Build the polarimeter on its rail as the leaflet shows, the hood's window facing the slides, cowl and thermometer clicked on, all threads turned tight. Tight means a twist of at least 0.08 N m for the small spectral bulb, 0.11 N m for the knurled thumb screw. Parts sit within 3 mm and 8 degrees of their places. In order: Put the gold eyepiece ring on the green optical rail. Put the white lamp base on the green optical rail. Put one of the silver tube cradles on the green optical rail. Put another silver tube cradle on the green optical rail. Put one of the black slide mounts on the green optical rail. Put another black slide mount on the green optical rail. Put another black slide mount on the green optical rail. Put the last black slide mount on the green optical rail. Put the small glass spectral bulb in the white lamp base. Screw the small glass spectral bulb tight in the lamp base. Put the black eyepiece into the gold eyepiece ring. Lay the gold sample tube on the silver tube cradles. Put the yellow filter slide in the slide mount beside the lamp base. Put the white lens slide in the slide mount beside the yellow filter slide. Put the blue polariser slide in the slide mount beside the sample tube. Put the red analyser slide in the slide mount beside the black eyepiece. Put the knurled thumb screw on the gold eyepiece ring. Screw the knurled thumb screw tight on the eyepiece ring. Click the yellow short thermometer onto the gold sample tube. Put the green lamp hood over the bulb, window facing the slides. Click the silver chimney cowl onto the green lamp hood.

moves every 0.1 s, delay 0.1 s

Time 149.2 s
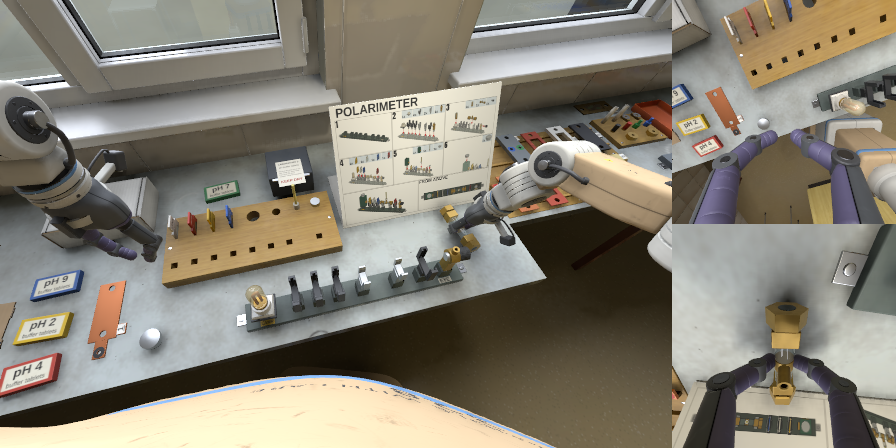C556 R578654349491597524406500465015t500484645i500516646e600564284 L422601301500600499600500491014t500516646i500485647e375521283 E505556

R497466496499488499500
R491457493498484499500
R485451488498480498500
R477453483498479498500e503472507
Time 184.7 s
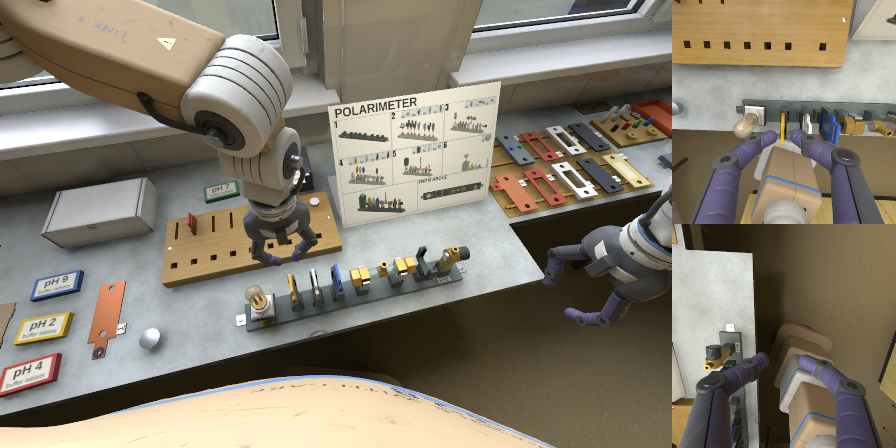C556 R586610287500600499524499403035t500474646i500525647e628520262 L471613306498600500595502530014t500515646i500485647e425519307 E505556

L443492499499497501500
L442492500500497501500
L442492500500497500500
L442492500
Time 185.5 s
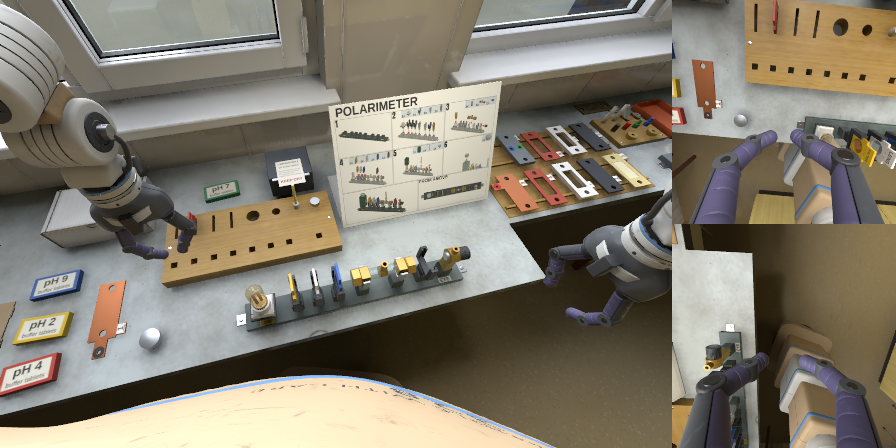C556 R586610287500600499524499403035t500474646i500525647e628520262 L423609307499600499593501537014t500515646i500485647e379519287 E505556

L444506500500497501500
L445509500500497501500
L445512500501497500500
L446514500
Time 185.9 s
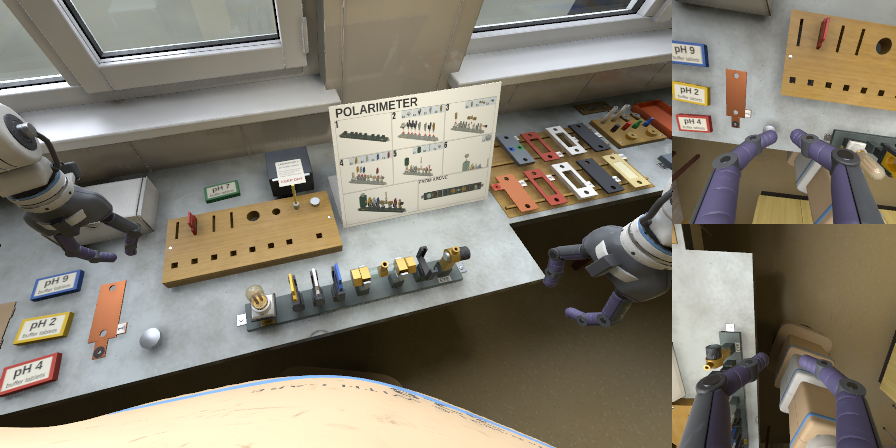C556 R586610287500600499524499403035t500474646i500525647e628520263 L397614307500600499591500542014t500515646i500485647e366526272 E505556

L445516500501498501500
L446516500500497501500
L447515501501497501500
L446515501501497501500
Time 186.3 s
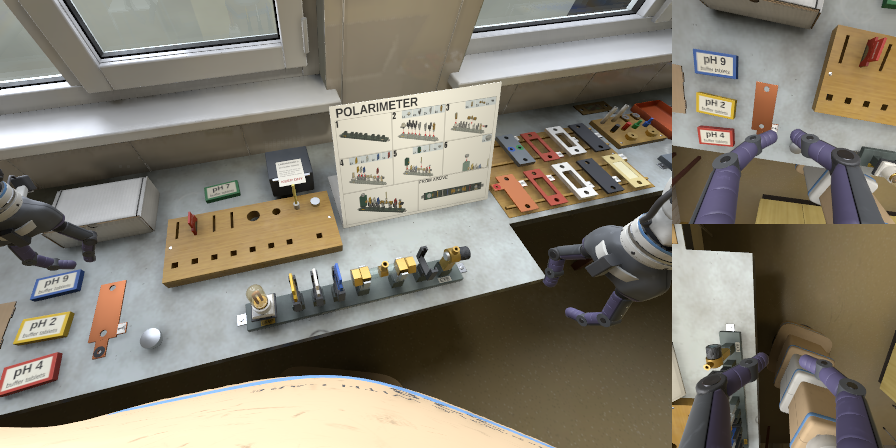C556 R586610287500600499524499403035t500474646i500525647e628520263 L377620308500600499589500545014t500515646i500485647e360533261 E505556

L447515501501498501500
L447514501501498501500
L447514501501497501500
L449514501501497501500
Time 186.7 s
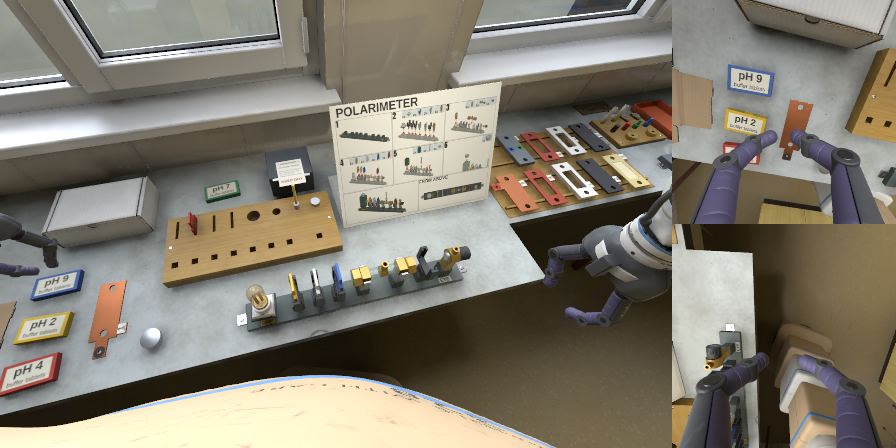C556 R586610287500600499524499403035t500474646i500525647e628520263 L354627308501600499588500548014t500515646i500485647e359536260 E505556

L456514502501498501500
L465514502
L481512502501499501500
L493510501
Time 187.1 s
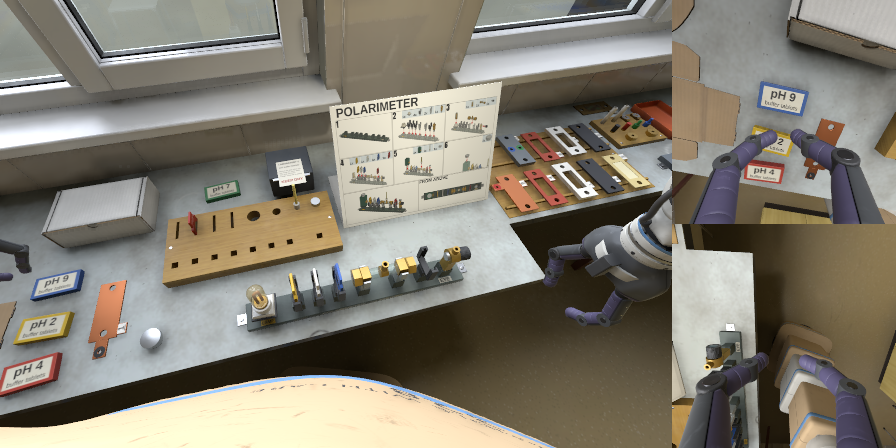C556 R586610287500600499524499403035t500474646i500525647e629520263 L339635308501600499586500551014t500515646i500485647e362538266 E505556

L499505500501499501500
hold
hold
hold
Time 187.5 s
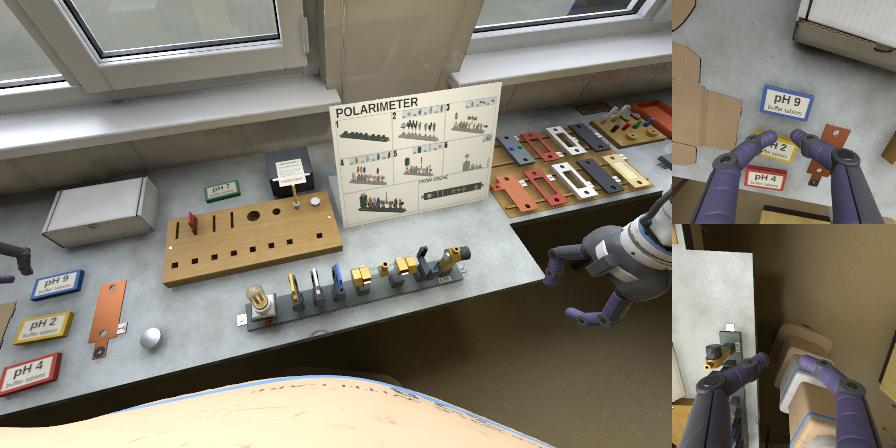C556 R586610287500600499524499403035t500474646i500525647e629520263 L338636309500600500586500551014t500515646i500485647e362539266 E505556

hold
hold
L503498500
hold
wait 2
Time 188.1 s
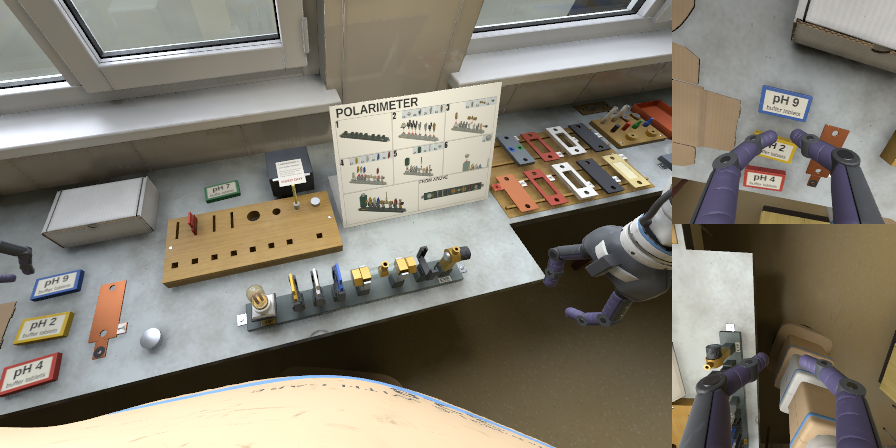C556 R586610287500600499524499403035t500474646i500525647e628520263 L339636309500600500586500551014t500515646i500485647e362539266 E505556

B500498497
B501489487
L502497499 B503474471
B505460455
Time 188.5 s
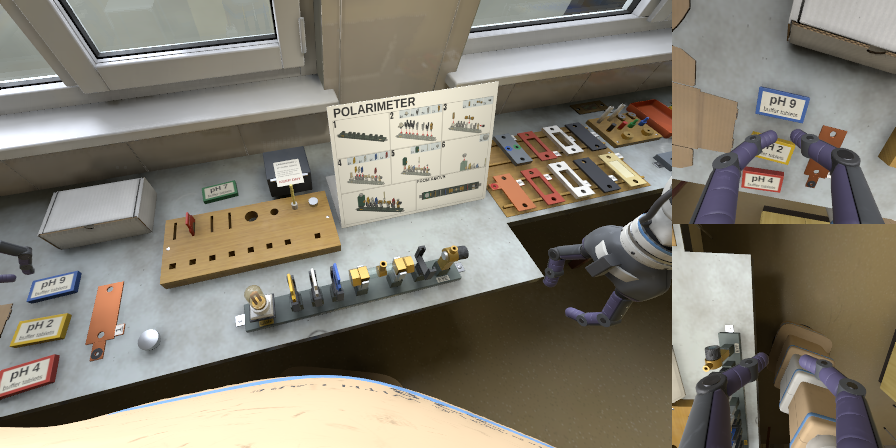C556 R587609287501600499524499403035t500474646i500525647e632521262 L340637309501600500586499551014t500515646i500485647e365539266 E505556

B506450443
B506443436
B506443437
B505450444
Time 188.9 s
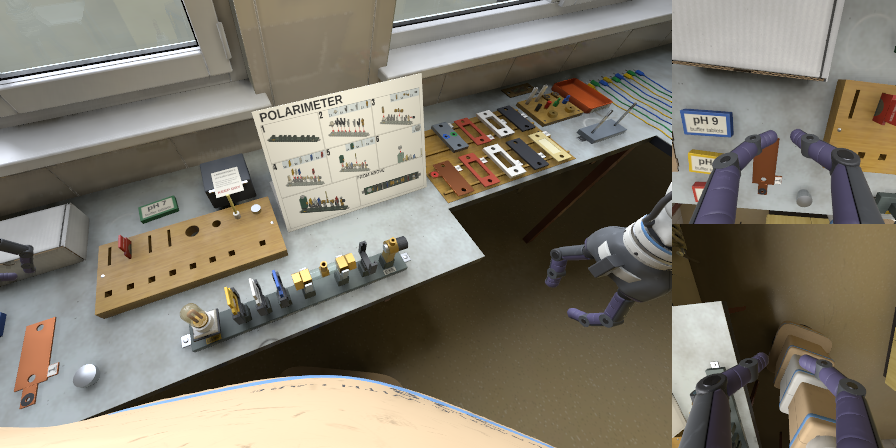C556 R586610287500600499523499403035t500474646i500525647e628521261 L339635309500600500586500551014t500515646i500485647e361539265 E505556

B504461456
B503477473
hold
hold
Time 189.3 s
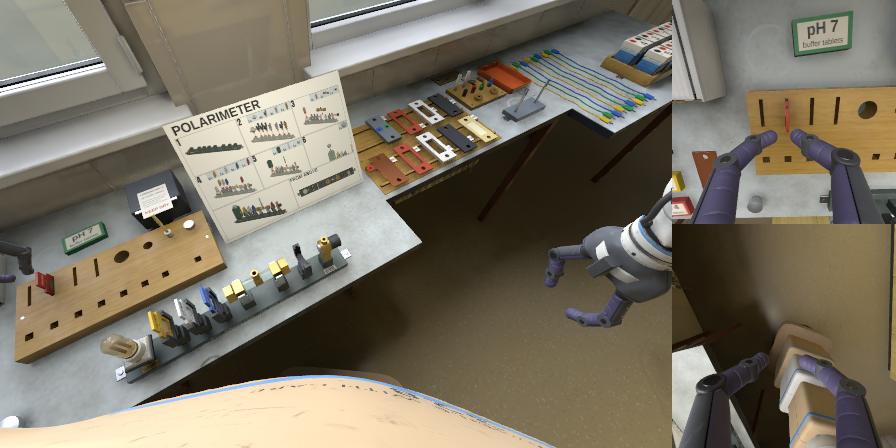C556 R585610287500600499524499403035t500474646i500525647e626520263 L338635309500600500586500551014t500515646i500485647e360539266 E505556

hold
hold
hold
hold
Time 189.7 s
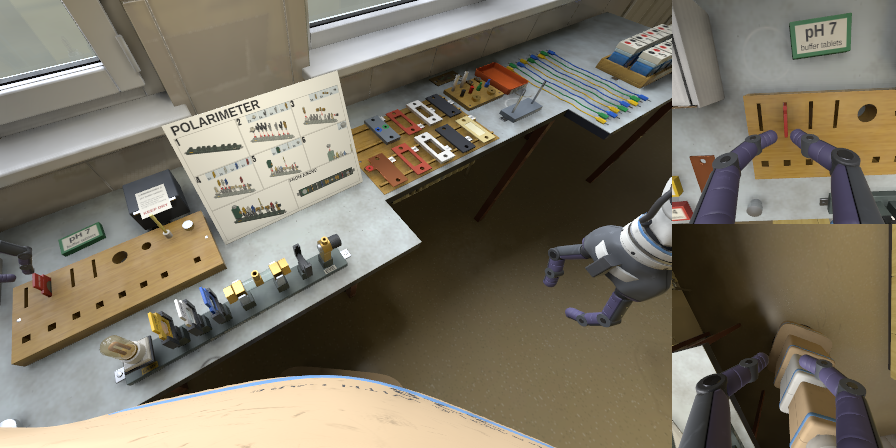C556 R586610287500600499524499403035t500474646i500525647e629520263 L339636309500600500586500551014t500515646i500485647e362539266 E505556

hold
hold
hold
hold
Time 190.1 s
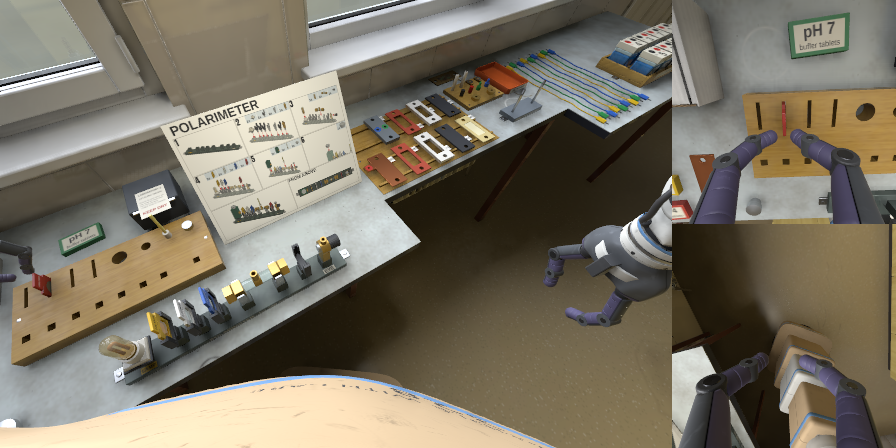C556 R586610287500600499524499403035t500474646i500525647e629520263 L339636309500600500586500551014t500515646i500485647e362539266 E505556

E501500
E515498
E542494
E576489
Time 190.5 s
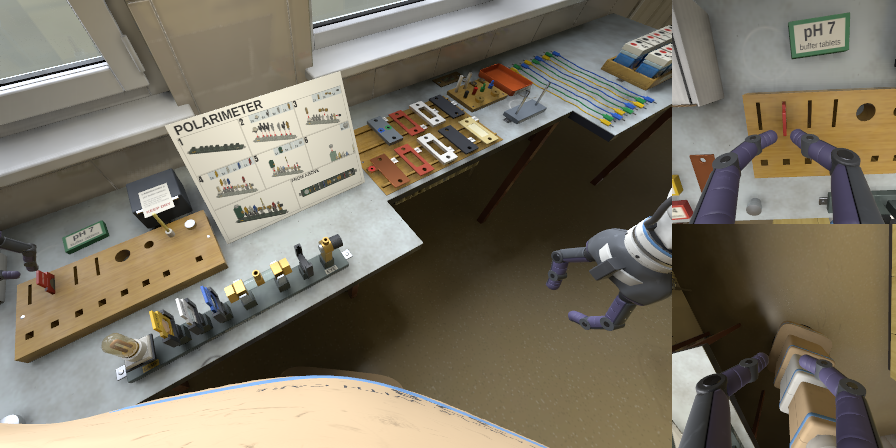C555 R591610279500600499515499401035t500474646i500525647e631521251 L347636323500600500590500543014t500515646i500485647e366539278 E510555

E602485
E614483
E603485
E574489
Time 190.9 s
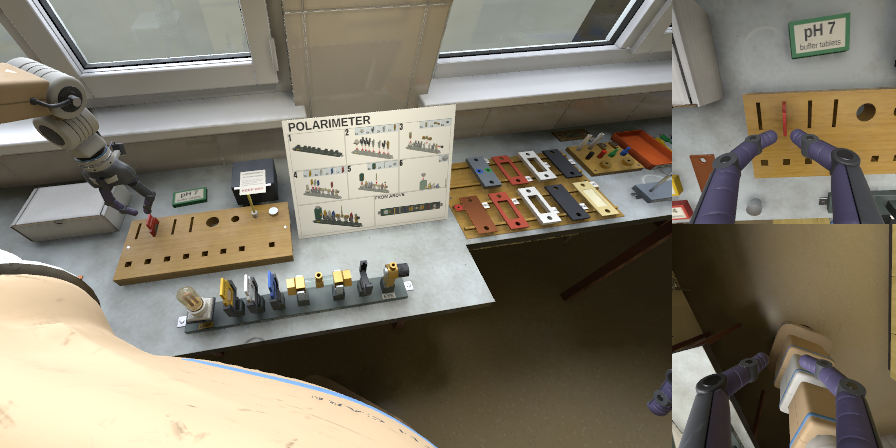C552 R603611238500600499475499403035t500474646i500525647e629522196 L395637374500600500600500505014t500515646i500485647e396540325 E533552

hold
hold
hold
hold
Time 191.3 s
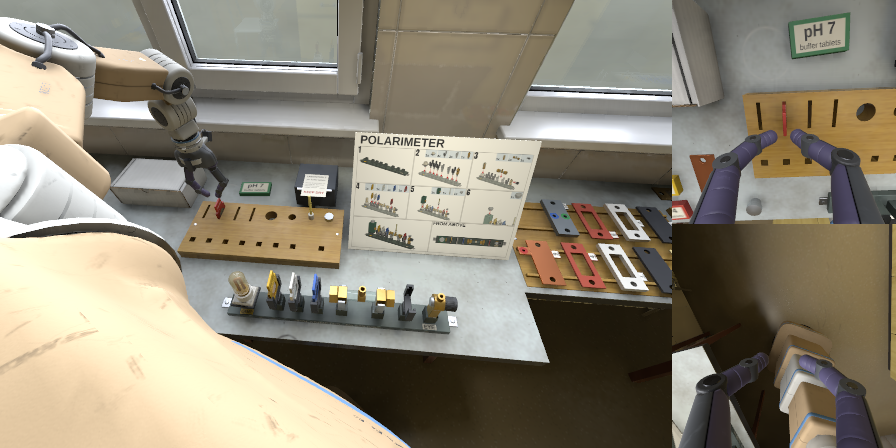C550 R603612223500600499461499408035t500474646i500525647e623522178 L417638387500600500600500490014t500515646i500485647e410541339 E541550

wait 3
L500496498
hold
L500503499
L500512500
